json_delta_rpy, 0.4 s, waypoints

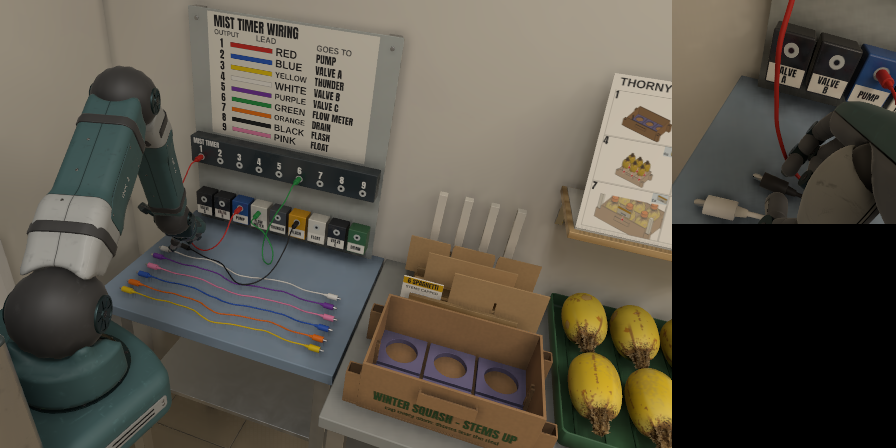R 571 334 22, 0 45 -89, 100 -2 0, 9, tips 17 29 107, 18 64 108, 6 44 74. Camera -190 -500 779, 76 39 -52, 50 -86 9

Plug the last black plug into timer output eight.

{"arm": {"position": {"x": 3.5, "y": -0.6, "z": -1.4}, "rotation": {"roll": -0.1, "pitch": -0.3, "yaw": -0.1}, "thumb": {"thumb_x": 0.1, "thumb_y": -0.4, "thumb_z": 0.0}, "index": {"index_x": -0.6, "index_y": -0.5, "index_z": -0.4}, "middle": {"middle_x": -0.1, "middle_y": 0.1, "middle_z": 0.0}}}
